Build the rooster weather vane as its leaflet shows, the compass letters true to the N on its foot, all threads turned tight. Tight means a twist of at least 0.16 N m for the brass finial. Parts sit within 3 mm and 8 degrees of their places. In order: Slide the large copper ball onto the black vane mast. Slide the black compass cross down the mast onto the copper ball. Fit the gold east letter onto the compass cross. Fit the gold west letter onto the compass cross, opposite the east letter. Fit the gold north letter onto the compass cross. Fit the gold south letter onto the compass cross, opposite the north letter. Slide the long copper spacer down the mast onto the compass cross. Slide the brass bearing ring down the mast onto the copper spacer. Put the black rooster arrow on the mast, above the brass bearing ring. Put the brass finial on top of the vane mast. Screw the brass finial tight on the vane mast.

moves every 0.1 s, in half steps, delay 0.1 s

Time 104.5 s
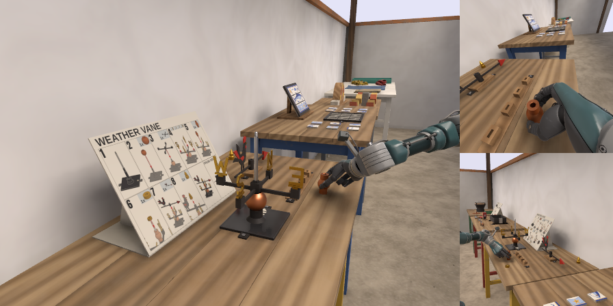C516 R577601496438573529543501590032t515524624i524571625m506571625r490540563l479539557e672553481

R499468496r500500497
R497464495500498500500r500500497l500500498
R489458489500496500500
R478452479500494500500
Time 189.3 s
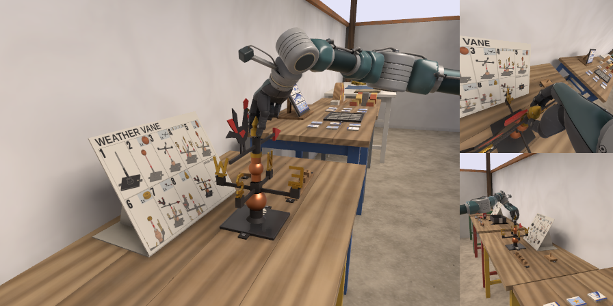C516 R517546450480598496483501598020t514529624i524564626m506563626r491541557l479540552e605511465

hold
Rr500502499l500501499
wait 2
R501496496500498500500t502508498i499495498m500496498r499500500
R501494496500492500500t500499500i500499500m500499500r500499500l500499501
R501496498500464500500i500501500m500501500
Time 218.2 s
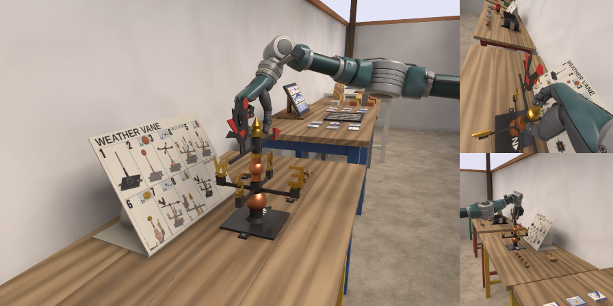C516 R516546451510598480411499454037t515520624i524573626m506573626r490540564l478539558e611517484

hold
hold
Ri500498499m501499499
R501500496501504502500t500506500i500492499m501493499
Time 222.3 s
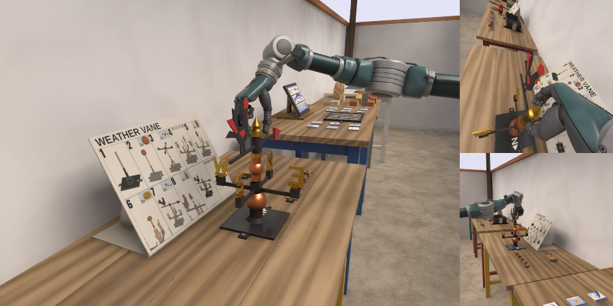C516 R517546452509598481412499453037t515521624i524573626m507573625r490541566l478540558e611516483

Rt500502500i500496500m500497500l501499501
R503498497499502502500t500508500i500491500m500492500
R503498497498510501500t500512500i500487500m500488500
R503500497498532499500t500511500i500494500m500489500e514494525
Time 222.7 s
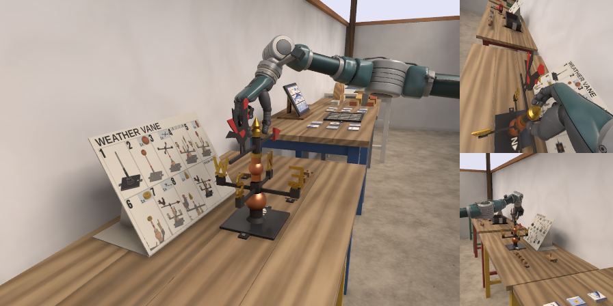C516 R516546451509598481412499453032t515523624i524570626m507570625r490540566l479539560e611517484

R505502497500554500500t500499500m500498500
R507502498500570500500t502506498i499497498m499498498r500500499l500500499
R505502495500580500500t503512496i498492497m499495496r500500497l500500497
R505500497499588502500t503517495i498490497m499491496l501500497
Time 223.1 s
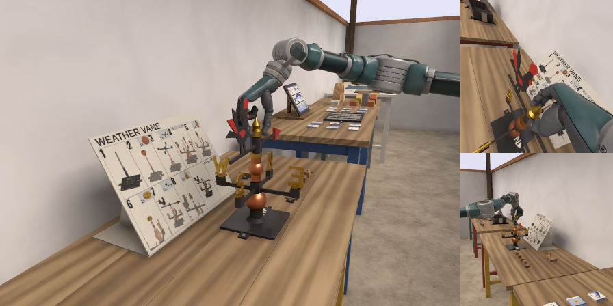C516 R517546451502598478401499487022t514528624i524565626m507566626r490540566l479539560e616514491

R505498497499592502500m500492497r500500497e499458483
R505498497498592501500t502515496r500500497l501501497
R504498495498592501500i498490497
R504496495499592502500r500500497e465476424
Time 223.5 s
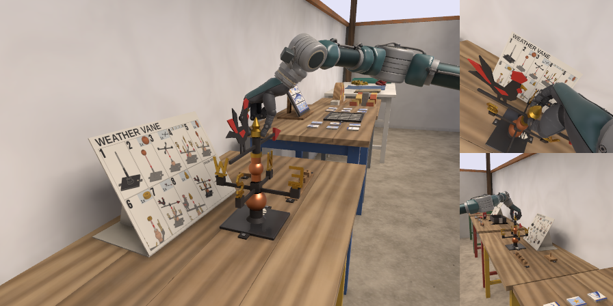C516 R517546451489597481414500551020t515529624i524564625m506564625r490540562l479539556e616506489

R504494495500592500500t501516495r500500497l500500498
R504494493499584502500
R504494493499570502500r500501497l500500498
R504494495500544500500
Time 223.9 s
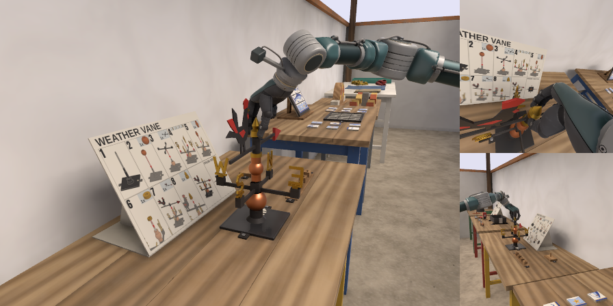C516 R517547450480598491463502593020t514529624i524563625m506564625r490540559l479540553e609503472

hold
Rt503516495r499501499l500501499
hold
Rt503513496i499492498m500493497r500501499
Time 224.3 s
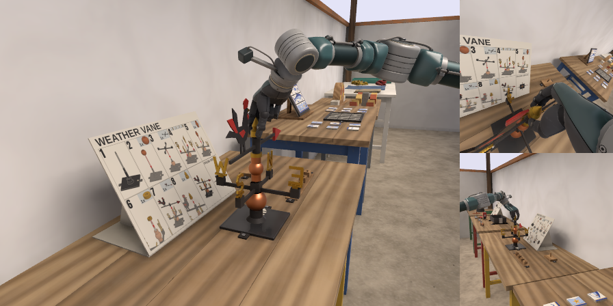C516 R517547450480598495482502598020t513529624i524563625m506564625r490541557l479540552e607504464

Rt501506499i500497499m500497499
R503494497500496500500t500499500i500501500m500501500r501499500l500499501
R502496499500470500500e512490532
R502498501500438500500t500498500i499502500m500502500
R503502505501412498500t500498500i500502500m500501500
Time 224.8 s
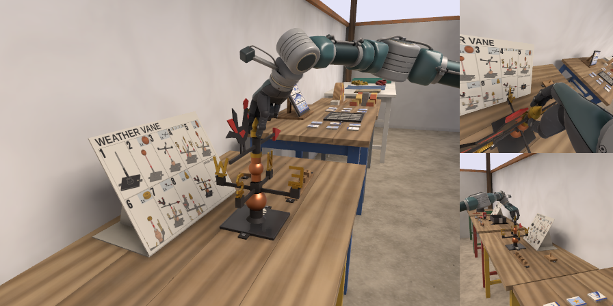C516 R517546450480598493473501596023t514528624i524565626m506567626r491540557l478540552e608502468

R499504504501398498500t500495500i500505500m500504500r500500501
R499504502501396498500t501494500i500507500m500506500r499500503l500500503e537528583
R499504498500400500500r500499504
R499500498500406500500i500503500r499500506
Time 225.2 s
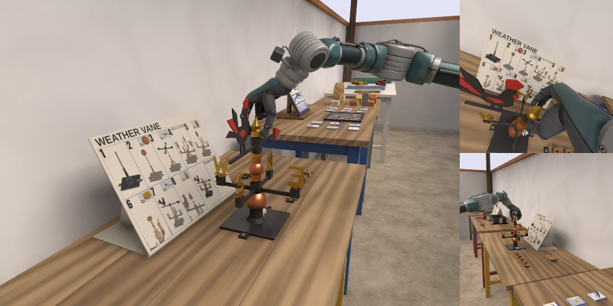C516 R517546451489598482417501556032t514523624i524570626m506570625r491540558l478540553e616505487

R499502498500410500500l501500502
R499500498498414499500
R499500498500416500500r500500502l500500502
R499498498502418501500r500500502l500500502
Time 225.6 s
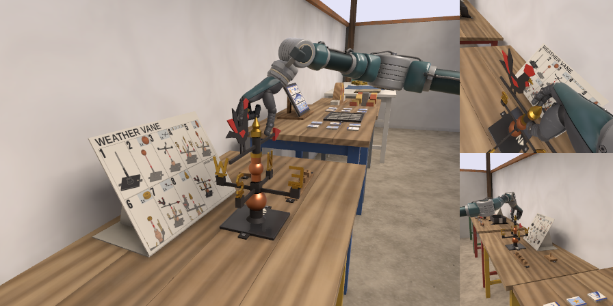C516 R517546451502597478400500492037t514521624i524573626m506573626r490540564l479540556e616513491

R499498496502442501500
R501498496500476500500l500500502
R504500499r500500501
hold
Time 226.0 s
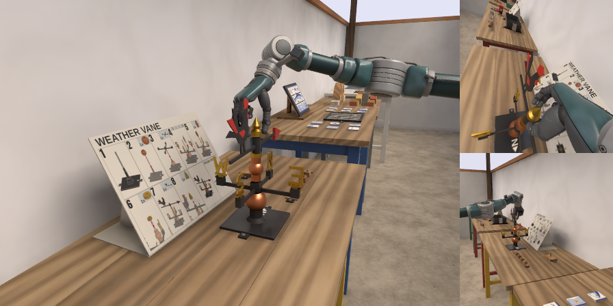C516 R516546451510597480412499453037t514521624i524573626m506573626r490540566l478540558e611516483

Rl501499501
hold
Rt501503501i500495500m500496500
R503500497502504501500t501509500i500489500m500490500
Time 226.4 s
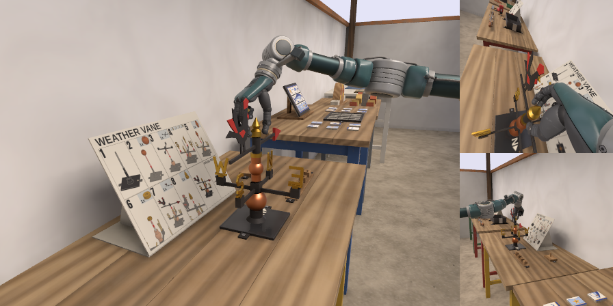C516 R516546451510597480412499453037t514521624i524573626m506573626r490540566l479539560e611516483

R505500497502514501500t500512500i500487500m500488500e508494515
R505500497500536500500t500511500i500493500m500494500
R505500497500558500500t500500499i499497499
R507502498500572500500t502507498i499495498m500496498r500501499l500500499
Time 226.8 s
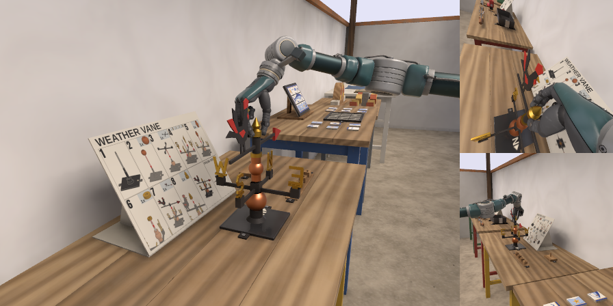C516 R516546451507598479406499465022t514528625i525564626m506565626r490540566l479539560e614515487

R507502498499582502500t503512496i498492497m499492496r500500497l500500497e519468520
R507500498499588502500t503516495i498490497m499490495l501500497
R507498498499590502500r500500497e492458475
R505498497500592500500i498490497r500500497l501501497
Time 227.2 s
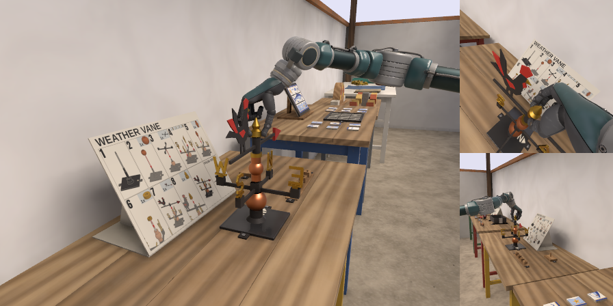C516 R517546451495597478402500522020t515529624i524564626m506565625r490540564l479539558e618509492

R505496495500594500500t501514496m500492497r500500497
R505496495499594502500r500500497e464480421
R504494495501590502500r500500497l500500498
R504494495501580502500
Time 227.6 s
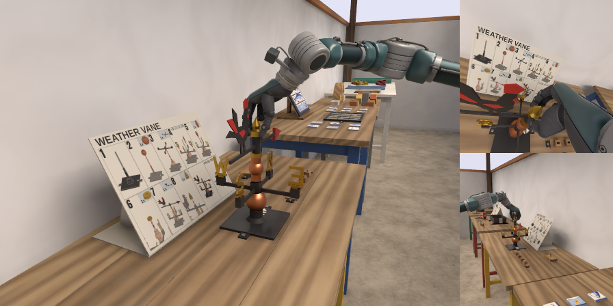C516 R517547450483598485439501579019t516529624i524563626m506564625r490540561l479540555e613502480

R504494495499566502500t501515495r500501497l500500498
R505494495500538500500
R505494497500514500500
Rr500501499l500501499
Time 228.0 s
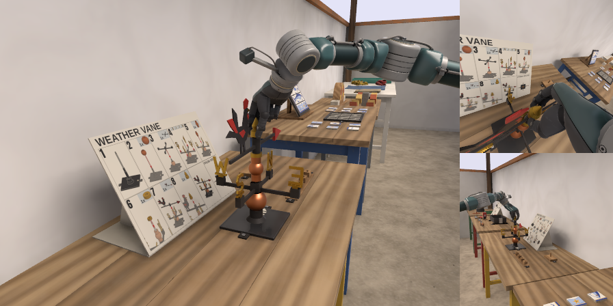C516 R517547450479598495481501598019t515529624i524563626m506564625r490541558l479540553e607503465

R505494497
hold
Rr499501499l500501499
R505494497500498500500
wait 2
R505494497500498500500t501508499i499495499m500496499
R503494497500490500500t499500500i500499500m500499500e501494502
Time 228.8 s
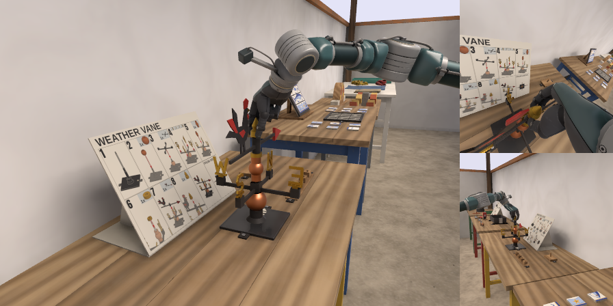C516 R517547450479598495482501598020t515529624i524563626m506564625r490542556l478542551e607503464

R502494499500462500500t500499500i500501500m500501500e515490542
R501498502501432498500t500498499i500501499m500501499
R501500504501408498500t500498499i500502499m500502499
R499504502501396498500t500498500i500502500m500503500e542516597
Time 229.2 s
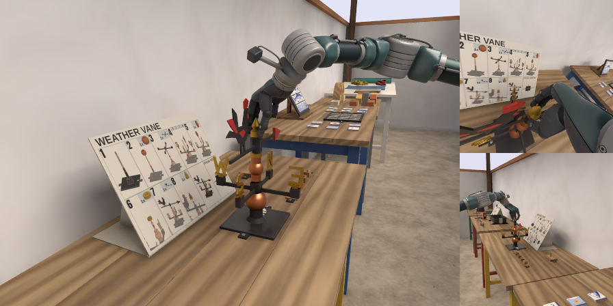C516 R517546450481598490457501590024t515527624i524565626m506566625r490542556l478542551e610501473

R500504500501396498500t500493500i499509500m500507500r500500503l500499503
R499502498499400498500t500494501i499507500r500499504
R499502498498406499500t500496501r501497505l501498506
R499500498500410500500r500499506
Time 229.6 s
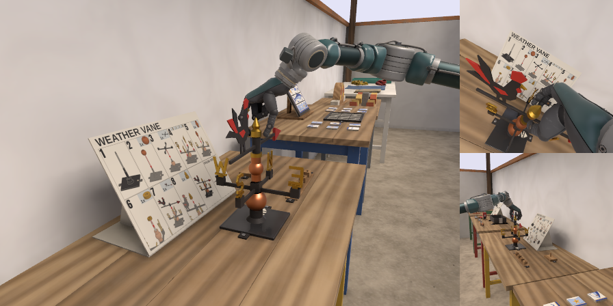C516 R517546451493598480407501536035t515521624i524572626m506571625r490542558l478541553e617506490

R499500498500414500500l500500503
R497498497500416500500r500501503l500500502
R499498498500422500500r500500502l500500502
R501498496500448500500r500500502l501499502
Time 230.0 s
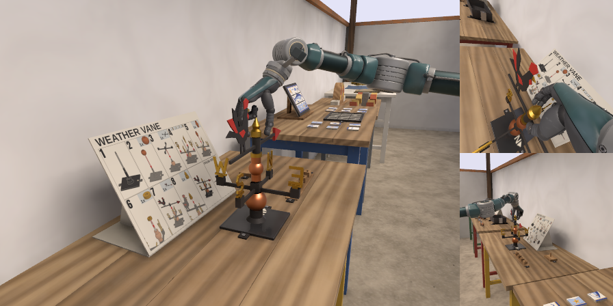C516 R516546451506598479404500473038t514520625i523573625m506573625r490540564l478540557e615515489

hold
hold
hold
hold
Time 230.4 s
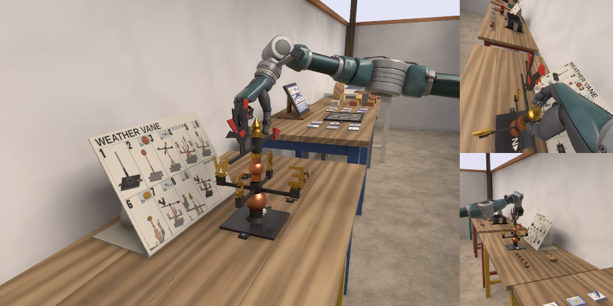C516 R516546451510598480412499452038t515520625i523573625m506573625r490540566l479539559e611516483

hold
hold
hold
R503498497499504502500t500506500i500495500m501496500
R503498497499512502500t500512500i500489500m501490500e505496512
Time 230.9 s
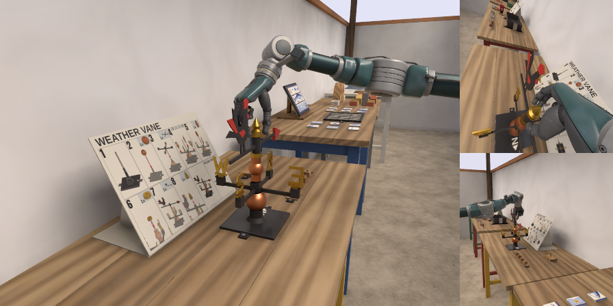C516 R516546451510598480412499453038t515520625i523573625m506573625r490540566l479539559e611516483

R504500499500532500500t500513500i500488500m500489501
R507500498500554500500t501503499i500499500m500499500
R507500498499570502500t501507498i500499499m499499499r500500499l500500499
R505502497499580502500t503513496i499495498m500496497r500500497l500500497e519462520
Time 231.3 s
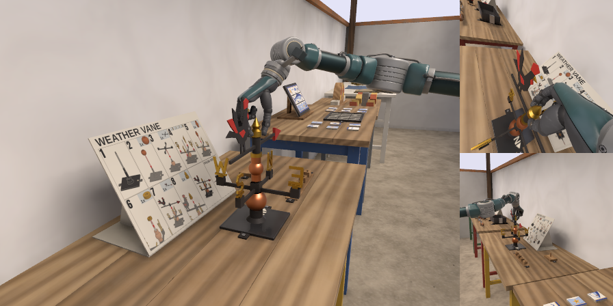C516 R517546451504598478402499480023t514528625i524566626m506567626r490540566l479539559e615514489

R505500497499584502500t502515495i499491497m500493497l501500497
R505498497498588501500r500500497
R503498497498590501500t502515495i498489497m500492497r500500497l501501497
R503498497500592500500e472468438
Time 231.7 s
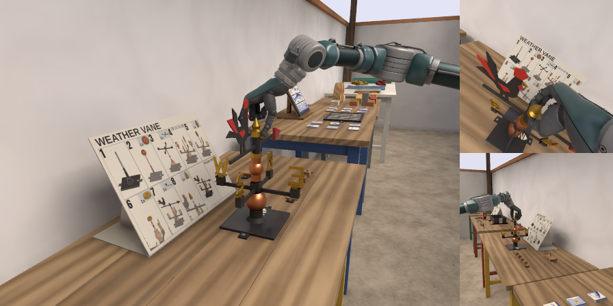C516 R517546451491597479409500542020t514530624i524566625m506565624r490540563l479539557e618506491

R504496495500592500500i498490498r500500497
R504494495499592502500t502516495m499494498r500500497l500500498
R504494495499584502500
R504494495499572502500t506517496i499492498r500501497l500500498e467502410
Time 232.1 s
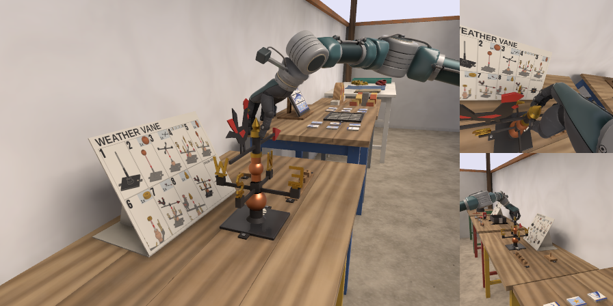C516 R517547450481598489455501589019t511530624i524564626m506564624r490540559l479540554e612501477

R502496494499548502500
Rt510517496i498492497l500501499
R502496499500504500500
Rt511516496r500501499l500501499
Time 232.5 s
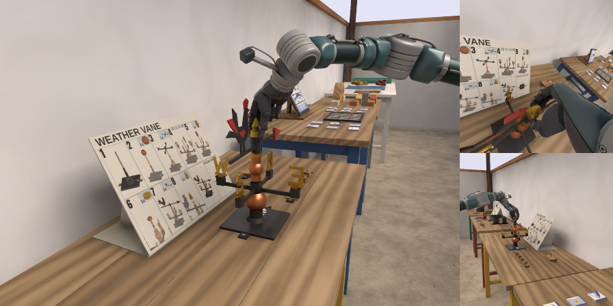C516 R517547450479598495482501598018t509531624i524565626m506564624r490541557l479540552e607501464

Rt511514496m500495498
R501496498t505507499i499496499m500498499
R499496498500496500500t499500500i501500500m500501500r500499501l500500501
R496498499500474500500t500499500i500501500
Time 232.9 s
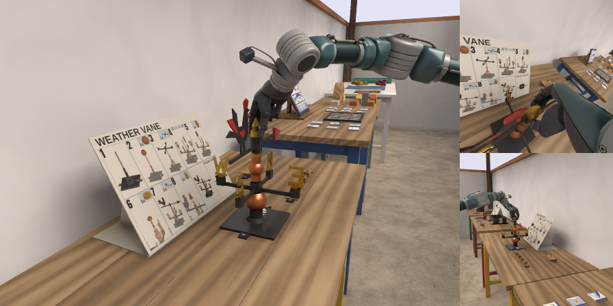C516 R517547450479598495482501598019t509530624i524565625m506564624r490542556l478541551e607501464

R498500499500442500500t501499500i500502500m500502500
R499502502501414498500t501498500i500503500m500502500e536502595
R501502502501398498500t501497500i500504500m500504500
R502502501501396498500t503492500i500506500m500507500r500500503l501498502e540522588
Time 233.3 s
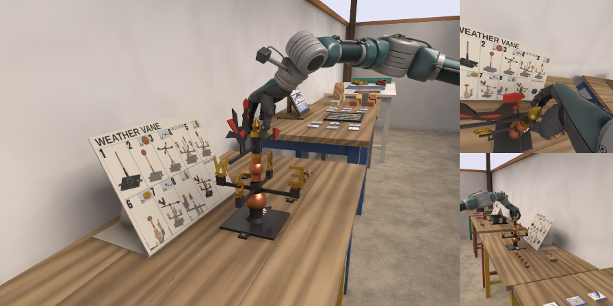C516 R516546450484598486438501579025t509527624i524567625m506567625r490541558l478541552e612501477

R501502498499398498500t505492500l500499503
R499500496498402499500t505495500l500499504
R499500496500408500500t503499500m501501501r499501504
R501500496500414500500
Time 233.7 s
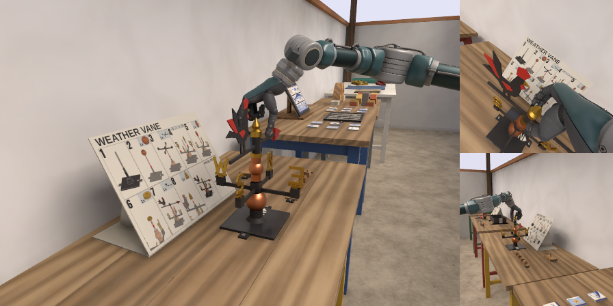C516 R517546451496598478401500517038t514519624i524573625m506573625r490541560l478540555e618507491

R501498496500416500500t501501500i499500500r500500503l501500502
R499498498500416500500r500500502
R499498496500440500500r500500502
R504500495500472500500r500500502l500500502
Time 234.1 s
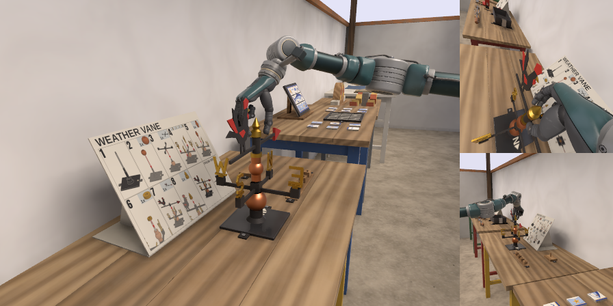C516 R516546451509597479409499458037t515520624i523573625m507573626r490541564l479540558e613515487

hold
Rr500499501
hold
hold
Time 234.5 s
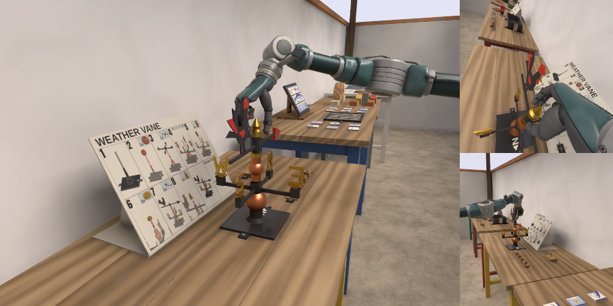C516 R517546451510598480412499452037t515520624i523573625m507573626r490541566l478540559e612516484

R501500496t500504500i500496500m500496500
Rt500509500i500490500m500490500
Rt500512500i500488500m500487500
Rt500510500i500494500m500494500
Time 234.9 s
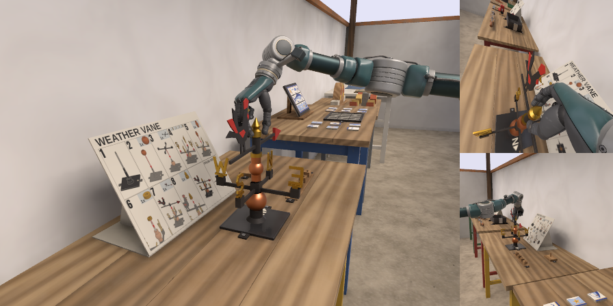C516 R517546451510598480412499452026t515526624i523567626m507567626r490540566l478540559e611516484

Rt500500499
Rt501512496i499493497m499492496r500500498l501500499
Rt502523492i498487496m499486494r500500497l501500497
Rt503530488i498484494m499483492
